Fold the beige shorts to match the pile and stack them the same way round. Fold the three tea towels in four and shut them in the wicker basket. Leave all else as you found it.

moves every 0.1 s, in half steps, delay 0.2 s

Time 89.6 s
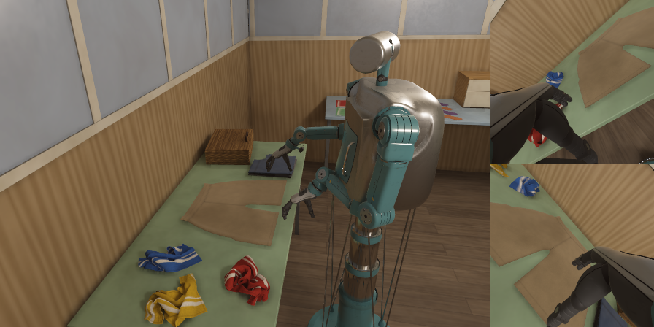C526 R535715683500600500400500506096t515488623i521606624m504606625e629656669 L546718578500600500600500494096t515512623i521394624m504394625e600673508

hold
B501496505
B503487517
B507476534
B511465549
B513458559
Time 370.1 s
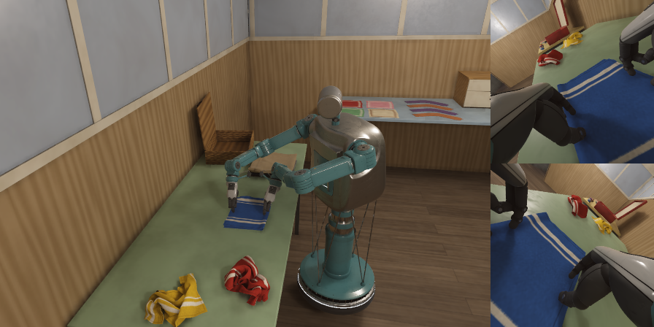C526 R473755654503600499480500402018t515523624i515570625m506543574e518706734 L513755646477597505520500598018t515476624i515430625m506456574e553692604

R502506499 L497506499
R502508499t501500500 L500506500
L500506500500498500500
R501508502i500501500 Lt500501501
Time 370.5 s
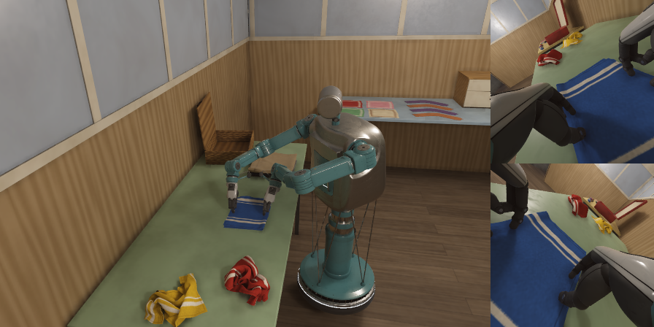C526 R473756654503600499480500402018t514523624i515570625m506543574e519706734 L513756646477597505520500598018t515476624i515430625m506456574e553692604

Ri500501501 L497506499500500500500i500500501
Lt500502501
Ri500501501
L500508500
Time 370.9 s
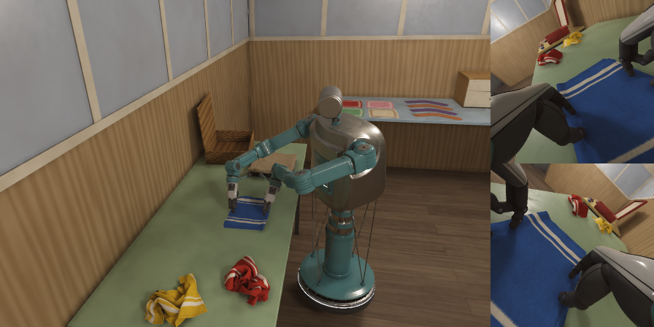C526 R474756654503600499480500402019t514523624i515570625m506543574e519706734 L513756646476597505520500598018t515476624i515430625m506456574e553692604

Ri500502500 Lt501502500
Rt501504501i500494500 Lt500495500i500507500
hold
Rt500505500 L500506500i500507499
Rt500507500i500493500 Lt500495500i501508500
Ri500493500 Lt500495500
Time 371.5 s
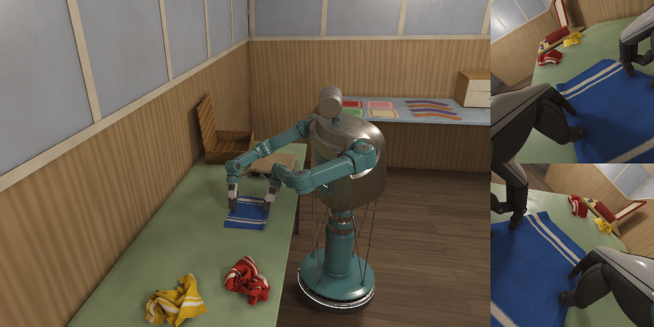C526 R474756654503600499480499402016t515524625i515567626m506543574e519706734 L513756646476597505520500598014t515474625i515434626m506457574e553692604

Rt500506500i500493500 L499508498t500495500i501506500
Rt500507499i501492499 Lt500494499i501508499
R501508502t500508499i501491499 Lt499493499i500508499
Rt500503499i501492499 Li500507500
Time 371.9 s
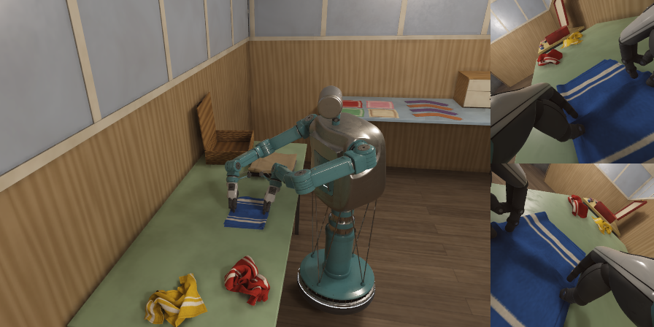C526 R474756653503600499480499402009t515528625i515561626m506543574e519706734 L513756646476597505520500598007t516470625i516440626m506457574e553692604

R500508500i501493499 L501506497i500506499
Ri501493499 Lt499495500i501506499
Li501506499
Rt501509498i501492497 L500508500t499500500
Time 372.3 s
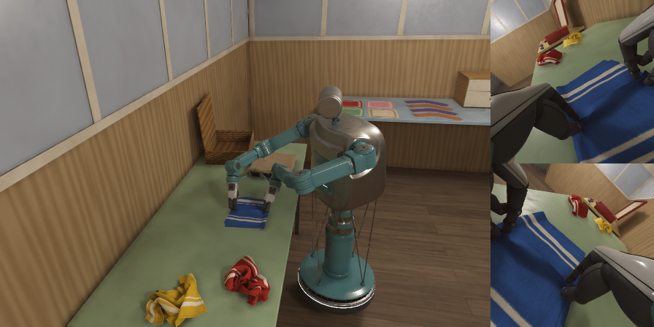C526 R474756653503600499480500402002t514531625i516553626m506543574e519706734 L513756646476597505520500598000t516465624i516447626m506457574e553692604

Rt503524492i504480490m500500497 Lt501485495i503515494m500500499
R498508501t505537484i507469481 L501508497t502471488i505527486m500500497
Rt506540481i508467478m500500497 Lt504459479i507537476
Ri508466477m500500497 Lm500500497
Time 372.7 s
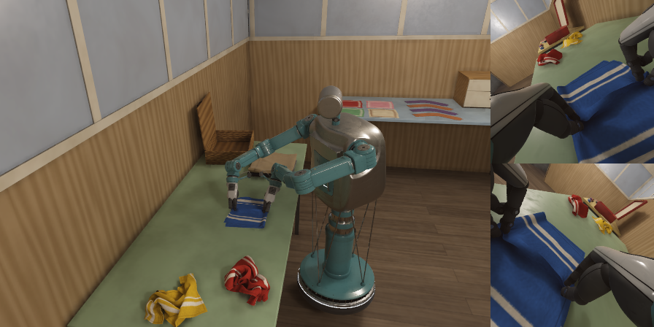C526 R474756654503600499480500402000t515533624i517547624m506543573e519706734 L513756646476597505520500598000t516465625i518450625m506457574e553692604

Rm500500497 Lm500500497
Rt505538481i508464476m500500497 Lm500500497
Rm500500497 Li508538475m500500497
Rm500500497 Lm500500497
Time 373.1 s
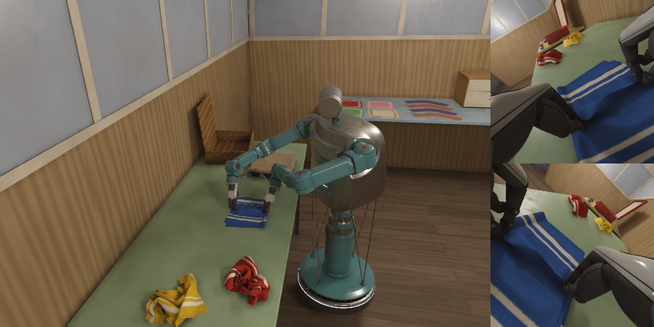C526 R474756654503600499480500402000t515536624i517548625m506544569e519706734 L513756646476597505520500598000t516464625i517450625m506456571e553692604

Rt506538480m500500497 Lm500500497
R501508502i508464475m500500497 L500508500m500500497
Lm500500497
Rm500501498
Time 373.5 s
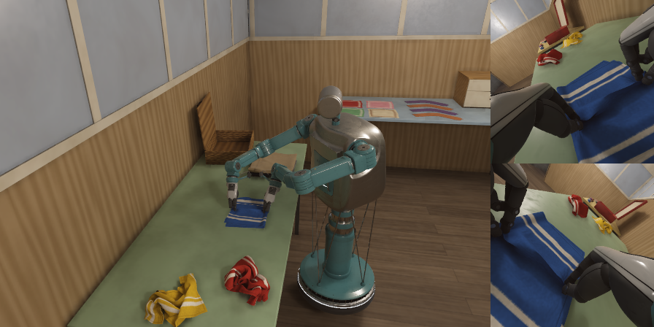C526 R474756654503600499480500402000t515536624i517548625m506544565e519706734 L513756646476597505520500598000t516463625i517450625m506456566e553692604

Lm500499498
R498510501
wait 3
R499504503 L501504497
R499498503 L501498497
R498490501i508465476 L500488500
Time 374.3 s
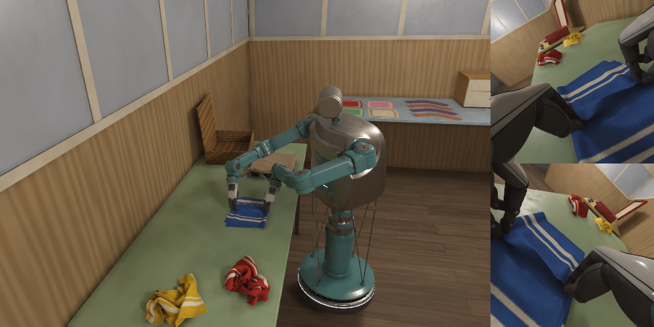C526 R474756653503600499480500402000t514536624i517547624m506545563e519706734 L513756646476597505520500598000t516463625i517449625m506455563e553692604

R500480500 L500480500
R500476500 L500476500
R500476500 L500478500
R500476500 L500478500
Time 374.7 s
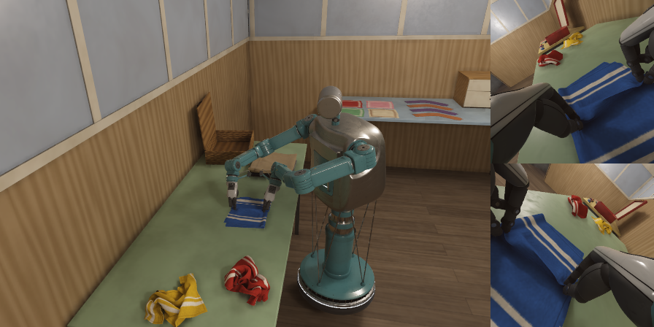C526 R474754654503600499480500402000t513537624i518547624m506545563e518705734 L513753646476597505520500598000t516463625i517449625m506455563e553691603

R500478500 L500478500
R500478500 L500476500
R500478500 L500478500
R500482500 L500482500
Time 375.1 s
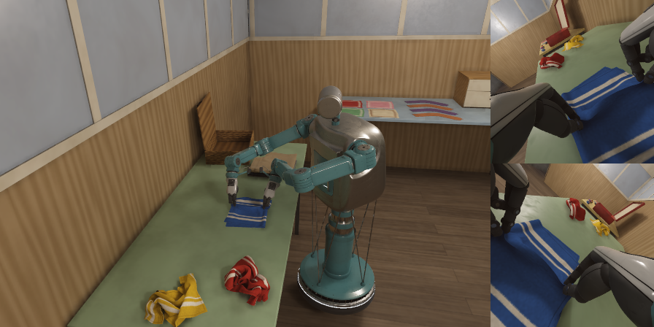C526 R474749654503600499480500402000t513537624i518547624m506545563e517703735 L513749646476597505520500598000t516463625i517449625m506455563e553689603

R500488500 L500488500
R500494500 L500494500
hold
hold
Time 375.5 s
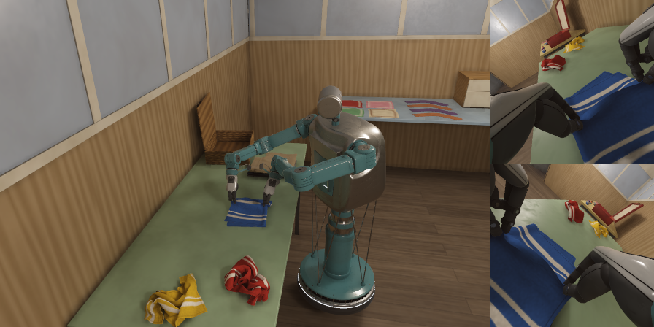C526 R474745654503600499480500402000t513537624i518547624m506545563e517702735 L513745646476597505520500598000t516463625i517449625m506455563e553687602

hold
R500506500 L500504500
R500510500 L500510500
R500516500 L500516500
R500520500 L500520500
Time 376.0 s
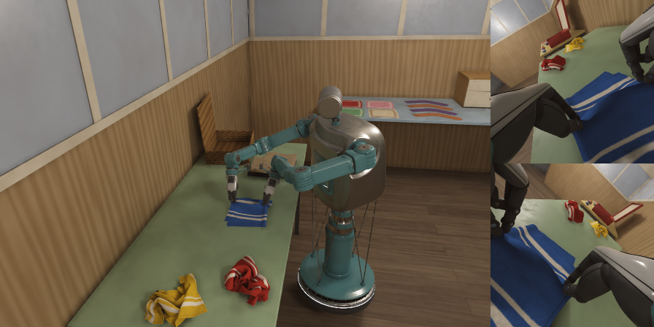C526 R474745654503600499480500402000t513537624i518547624m506545563e517702735 L513745646476597505520500598000t516463625i517449625m506455563e553687602

R500524500 L500522500e499504503
R500524500 L500522500
R500522500 L500522500
R500522500 L500520500
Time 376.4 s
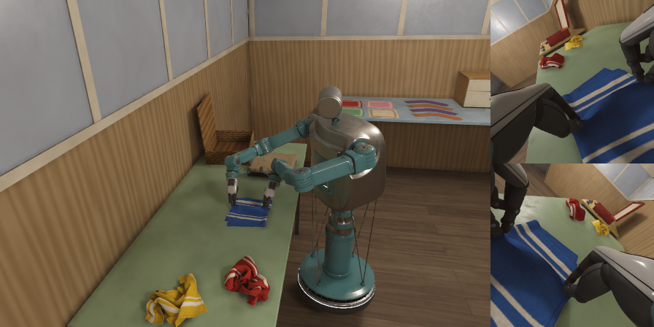C526 R474749654503600499480500402000t513537624i518547624m506545563e517704735 L513749646476597505520500598000t516463625i517449625m506455563e553689603

R500518500 L500516500
R500514500 L500514500
hold
hold
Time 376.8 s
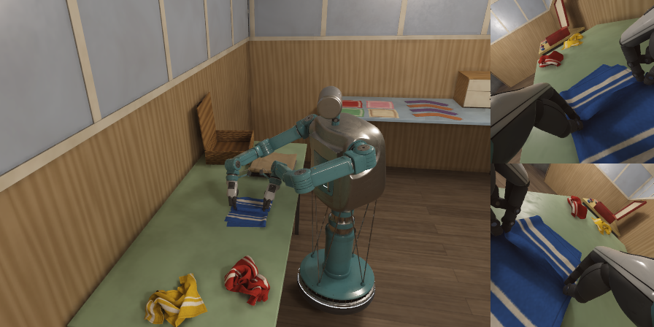C526 R474754654503600499480500402000t513537624i518547624m506545563e518706734 L513753646476597505520500598000t516463625i517449625m506455563e553691603

hold
Rt507534484i507470480m500500501
Rt504517493i502489493m500499505
Rt503496500i498516502m500501507
Rt503488500i497522501m500499510
Rt504484501i496524501
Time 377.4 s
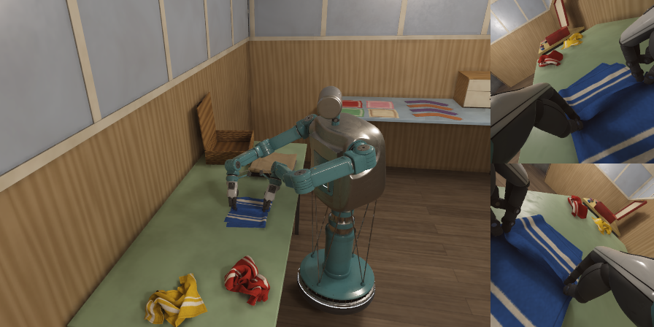C526 R474754654503600499480500402000t512537624i518547624m506544564e518706734 L513754646476597505520500598000t516463625i517449625m506455563e553691603

Rt501488501i497515500m500500502
Rt500495501i499505500m500500501
Ri500499500m500500501
Rt500501500
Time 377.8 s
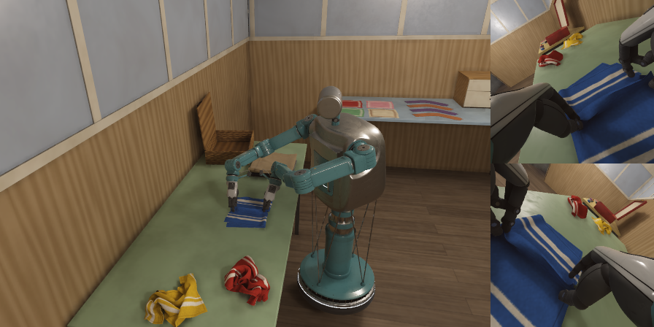C526 R474754654503600499480500402019t515524624i515571625m506544573e518706734 L513754646476597505520500598000t516463625i517449625m506455563e553691603

hold
R500498500
hold
hold
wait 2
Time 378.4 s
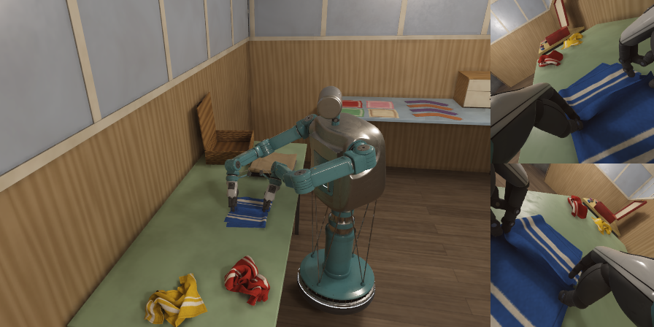C526 R474754654503600499480500402017t515524624i515570625m506543574e518706734 L513754646476597505520500598000t516463625i517449625m506455563e553691603

hold
R499492498
R499484498
R502476499
R500472500
R500474500
R500480500
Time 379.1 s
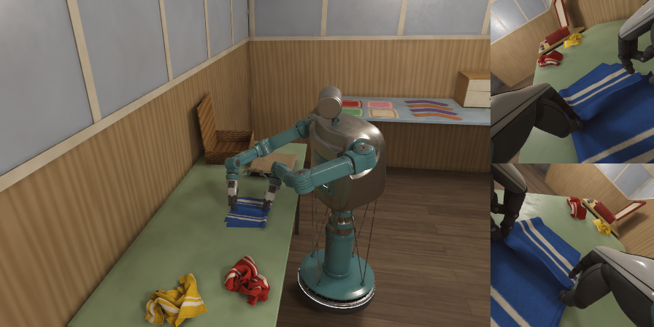C526 R474751654503600499480500402017t515524624i515570625m506543574e518705734 L513754646476597505520500598000t516463625i517449625m506455563e553691603

R500488500
hold
hold
hold
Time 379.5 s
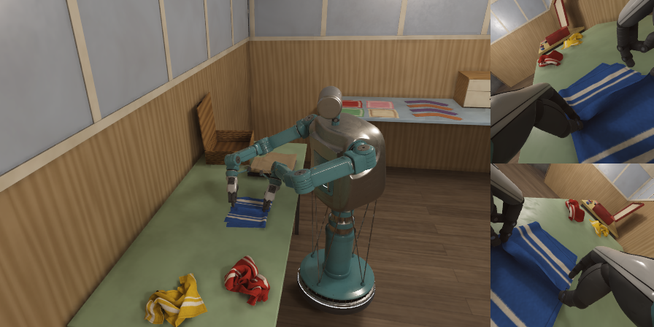C526 R474746653503600499480500402017t515524624i515570625m506543574e517703735 L513754646476597505520500598000t516463625i517449625m506455563e553691603

Rt500499501i500501501m500500501
Rt500492501i500510502m499501511
Rt500479502i501520502m498510532
Rt500469499i502530499m498539547
Rt500471497i504526497m498560539
Ri505517497m499554520
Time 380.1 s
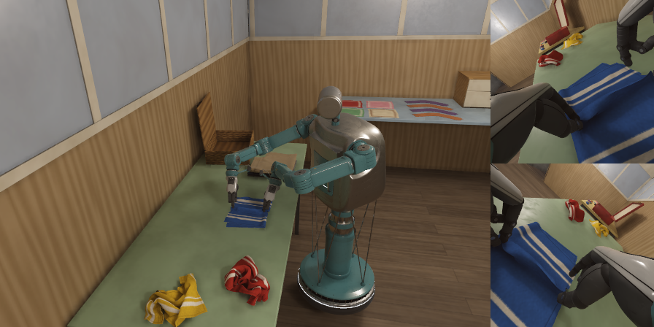C526 R474746654503600499480500402030t515517626i515579627m506544586e517703735 L513754646476597505520500598000t516463625i517449625m506455563e553691603

Rm501527503
Rm501511499
hold
hold
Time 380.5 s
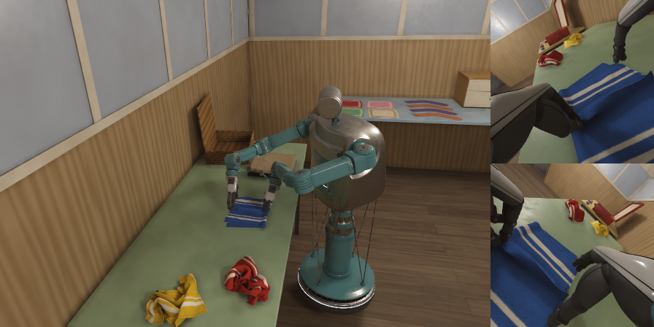C526 R474746654503600499480500402096t515489623i520604625m504602626e517703735 L513754646476597505520500598000t516463625i517449625m506455563e553691603

hold
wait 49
R498500496498502501500t500510502i500495501m500494501
R494498492496504502500t500516502i500489501m500489501
R491494486493506503500t500516501i500489500m500488500
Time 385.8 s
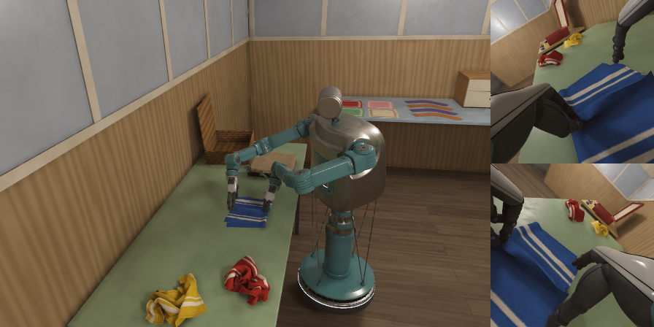C526 R474746654503600499480500402096t515488623i521604625m504606625e517703735 L513754646476597505520500598000t516463625i517449626m506455563e553691603

R490492483491508504500t500512500m500489500
R490494483491508504500t500510500i500493499m500489500
R489494481491508504500t500512500i500489500m500488500
R489494481489508505500t500513500i500488500m500488500
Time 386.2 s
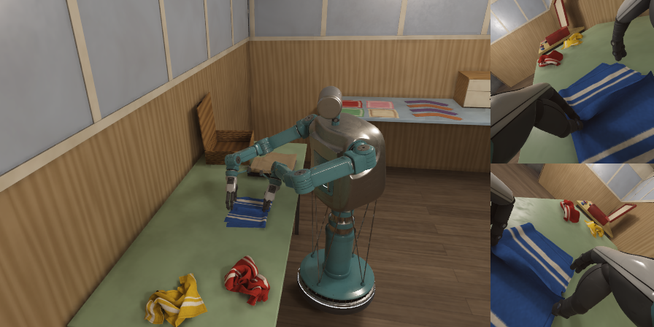C526 R472745651501600495476495403073t515505625i521592626m504594625e517704734 L513754646476597505520500598000t516463625i517449626m506455563e553691603

R490494483489508505500t500511500i500489500m500488500
R490496483491508504500t500509500i500488500m500488500
R489496481491508504500t500509500i500488500m500488500
R489498481489510505500t500509500i500488500m500489500e501502497
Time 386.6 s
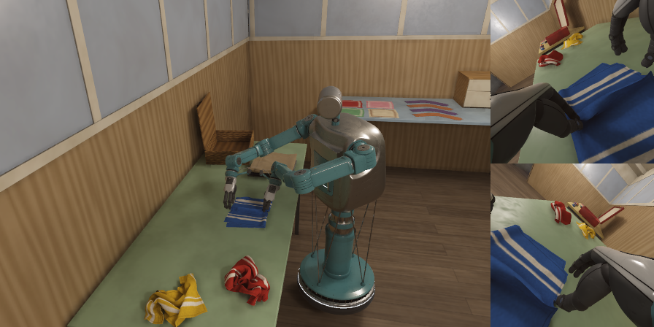C526 R469744647497599487471487405047t515518625i521580625m505580626e518705733 L513754646476597505520500598000t516463625i517449626m506455563e553691603

R490500478489510505500t501508498i500494499m500496499
R489502477489508505500t500501500i500498500m500498500
R490508474491508504500t500503499i500497499m500498499
R490510474491508504500t501515496i500489497m500493498
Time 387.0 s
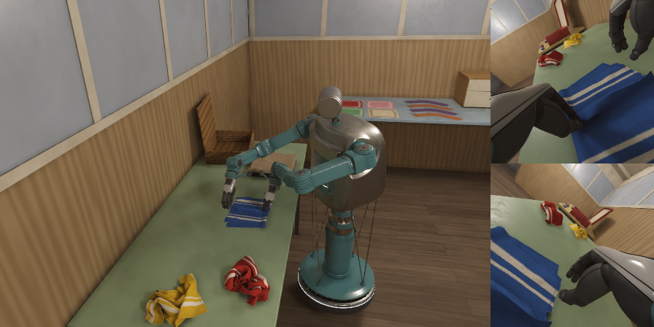C526 R467743642493598480465479409023t515528624i521566625m505567626e518706732 L513753646476597505520500598000t516463625i517449626m506455563e553691603

R490512474491508504500t499500500i500499500m500498500
R491512471489508505500t500507498i500496499m500498499
R490512474489510505500t499492502i500505502m500502501
R492512475489510505500
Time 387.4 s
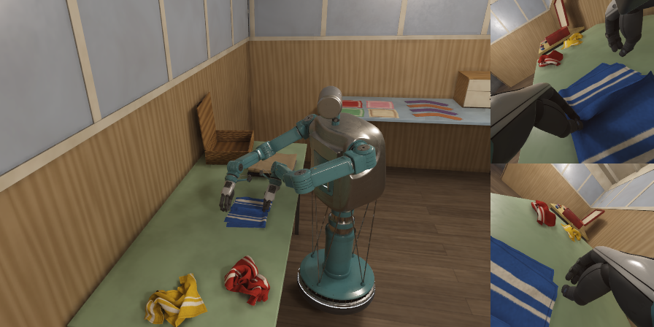C526 R465745636489596474461472413009t516537622i521559623m505562624e520708728 L513754646476597505520500598000t516463625i517449626m506455563e553691603

R491512477491508504500
R493518481495506504500
R494526487
R498526492498500501500
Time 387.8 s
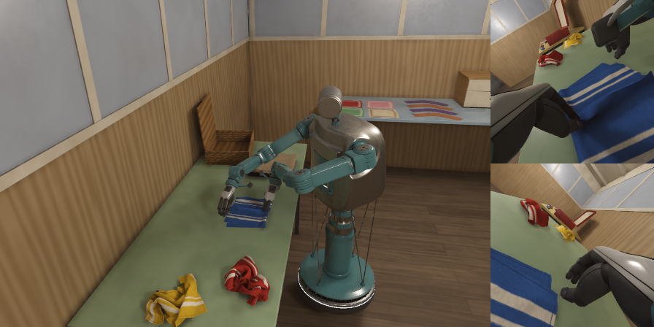C526 R463748630484593468456464418019t515530624i521564625m505564625e522711724 L513754646476597505520500598000t516463625i517449626m506455563e553691603

R498520496
hold
R502504499
hold
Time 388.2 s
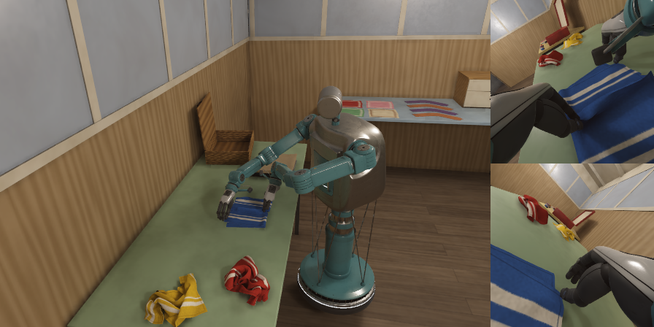C526 R462753628482593467455463419020t515529624i521564625m505564625e523712721 L513754646476597505520500598000t516463625i517449626m506455563e553691603

hold
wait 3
R498502501
hold
hold
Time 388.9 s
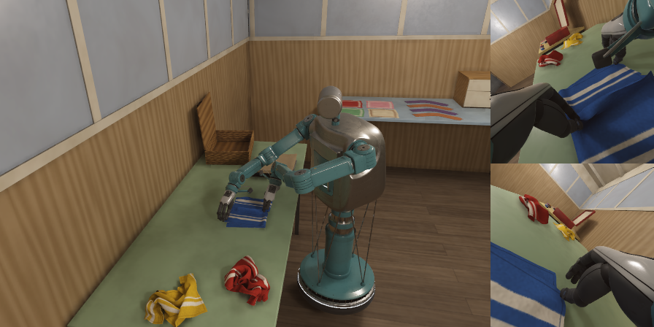C526 R462753628482593467456463419020t515529624i521564625m505564625e523712721 L513754646476597505520500598000t516463625i517449626m506455563e553691603

hold
hold
R500502500
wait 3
R501500497
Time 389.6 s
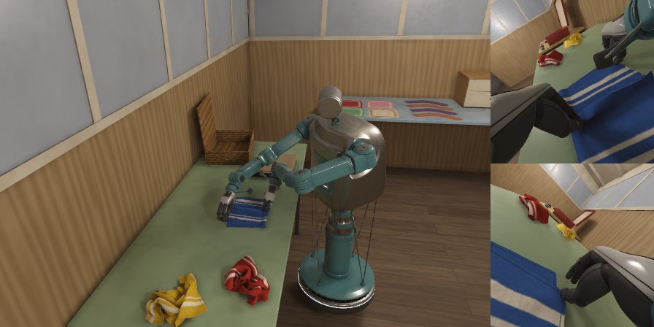C526 R462754628482593467455463419020t515529624i521564625m505564625e523712721 L513754646476597505520500598000t516463625i517449626m506455563e553691603

R499502494
R499502489
R498502486
R498500483
R498502481
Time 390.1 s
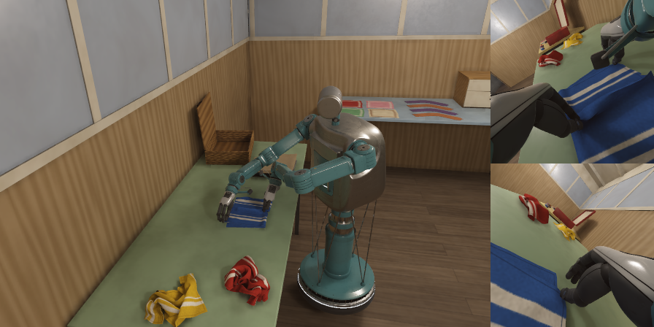C526 R462754627482593467455463419020t515529624i521564625m505564625e523712719 L513754646476597505520500598000t516463625i517449626m506455563e553691603

R498502481
R498500481
R498502483
R498502483
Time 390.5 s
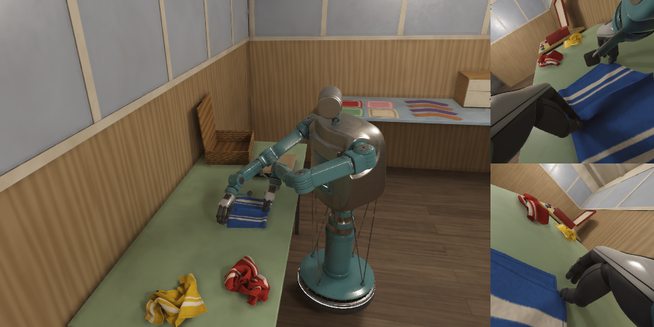C526 R461754623482593467455463419020t515529624i521564625m505564625e524710715 L513754646476597505520500598000t516463625i517449626m506455563e553691603

R498502483
R498502486
R498502492t501500501
hold
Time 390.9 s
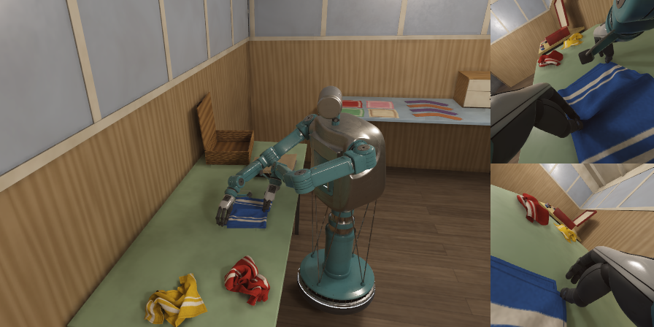C526 R461754619482593467455463419020t515529624i521564625m505564625e524708710 L513754646476597505520500598000t516463625i517449626m506455563e553691603

hold
hold
Rt500498500
R501496502t500493500i500505500m500505500
R501486502t500485500i500511500m500511500
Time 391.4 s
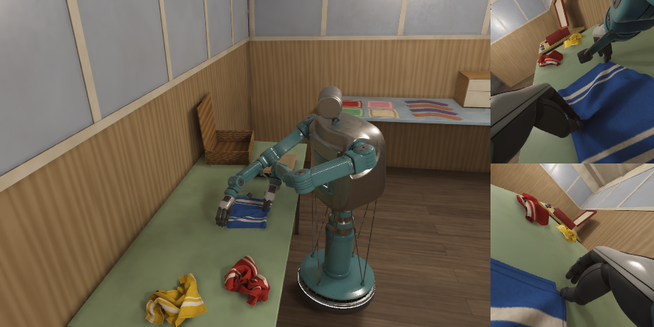C526 R461754619482593467456463419019t515531625i521564625m505564625e525708708 L513754646476597505520500598000t516463625i517449626m506455563e553691603

R503472505t500480499i500516500m500515500
R504462513t500486499i500514500m500514500
R507462523504498498500t500493500
R510472535509492496500
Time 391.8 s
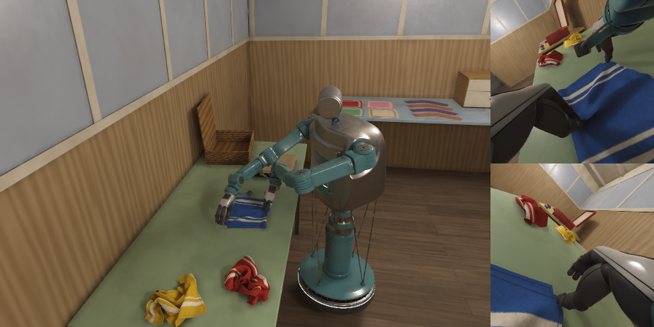C526 R461750620482593467456463419046t515515624i521576626m505576625e524708711 L513754646476597505520500598000t516463625i517449626m506455563e553691603

R514480542513488494500
R515484546513486494500
R515484546513486494500
R514486547511488495500
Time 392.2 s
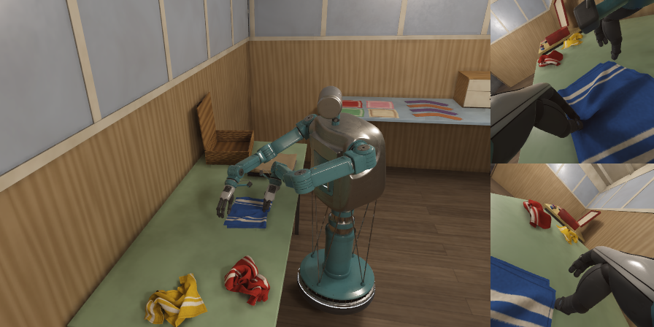C526 R464745628487595473459470414056t515511625i521582625m504582625e521707719 L513754646476597505520500598000t516463625i517449626m506455563e553691603

R513486545511488495500
R515488546513488494500
R517492545514488493500
R519502544516488492500
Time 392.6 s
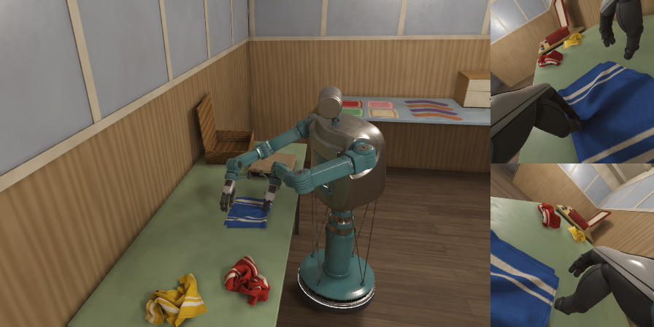C526 R467742638492598480467478408056t515511625i521582625m504583625e519705727 L513754646476597505520500598000t516463625i517449626m506455563e553691603

R520508541518488491500
R520512541518486491500
R517512536515488490500
R516510528512492492500
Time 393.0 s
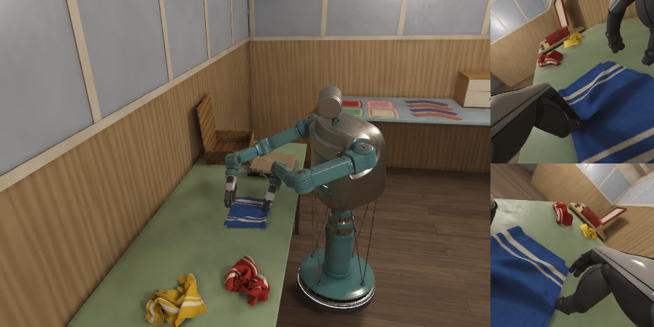C526 R471742647498599490473490404056t515511625i521582625m504583625e517703733 L513754646476597505520500598000t516463625i517449626m506455563e553691603

R510506517509494496500
hold
R501500502
hold
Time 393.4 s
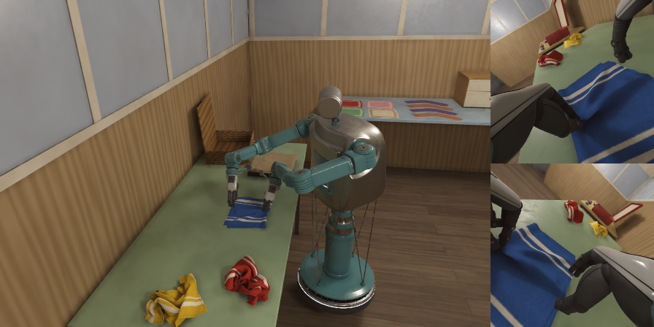C526 R474744653503600500480500402056t515511625i521582625m504583625e517702735 L513754646476597505520500598000t516463625i517449626m506455563e553691603

hold
R500508500
R500516500
R500524500501500502500
R500528500500502504500
R500532500e504508505
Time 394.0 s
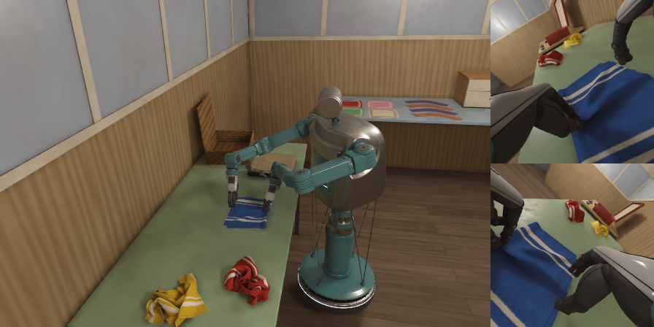C526 R474745653503600500480500402056t515511625i521582625m504583625e517703735 L513754646476597505520500598000t516463625i517449626m506455563e553691603

R500532500499500503500
R500526500501500502500
R502518499501500502500
R500508500
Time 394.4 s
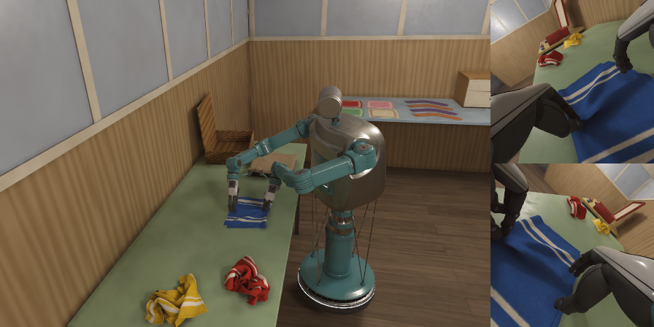C526 R474751653501600500480500402056t515511625i521582625m504583625e518705735 L513753646476597505520500598000t516463625i517449626m506455563e553691603

hold
hold
hold
R500502500
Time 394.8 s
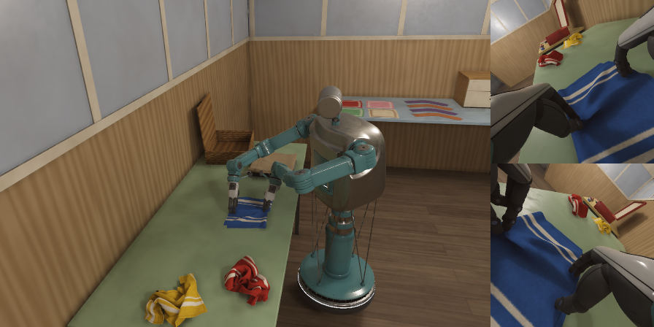C526 R474755653500600500480500402056t515511625i521582625m504583625e519706735 L513754646476597505520500598000t516463625i517449626m506455563e553691603

R500506500
R502508499
R502508499
R500506500
R500508500
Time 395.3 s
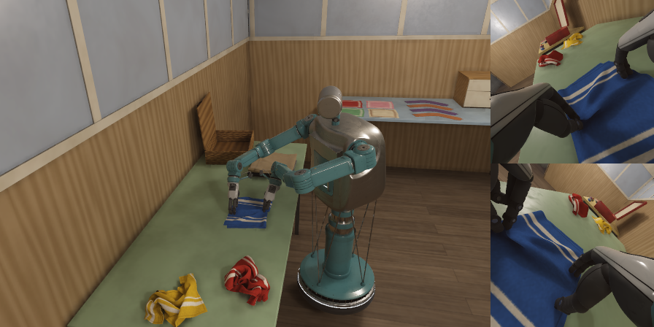C526 R474756653500600500480500402056t515511625i521582625m504582625e519706735 L513754646476597505520500598000t516463625i517449626m506455563e553691603

hold
Rm499500501
R501508502
R501510502
Ri501500500
Rt500502500
Rm500501501
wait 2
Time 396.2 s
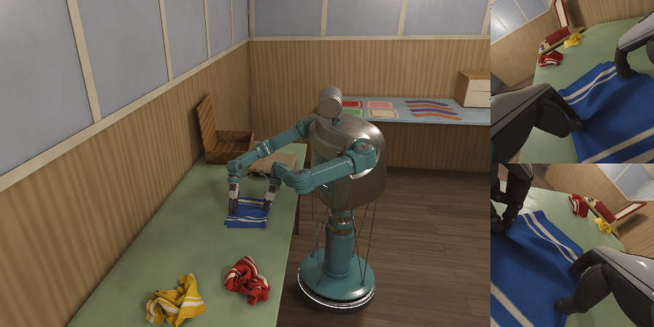C526 R474756653500600499480499402056t515510625i522582625m504582625e519707735 L513753646476597505520500598000t516463625i517449626m506455563e553691603

Rt500505500i500495500m500495500
hold
R501508502i499495500m500495500
Rt500505500i500495500m500495500
Ri500495500m500495500
Rt500505500i500495500m500495500
Rt500505500i500495500m500495500
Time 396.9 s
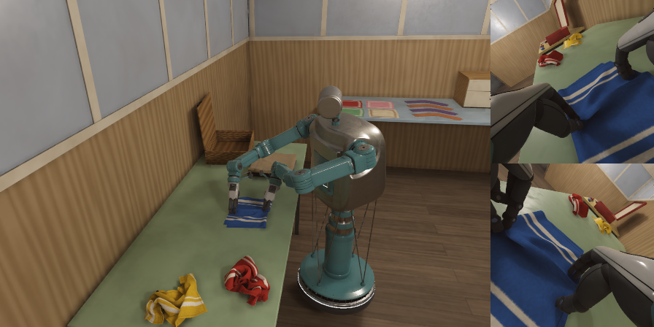C526 R474756653500600500480500402049t515513625i521577625m504577625e519707735 L513754646476597505520500598000t516463625i517449626m506455563e553691603

R500510500i500495500m500496500
Rt501505500i500494500m500496501
Rt501506500i500494500m500496501
Rt501506500i500494500m500496500
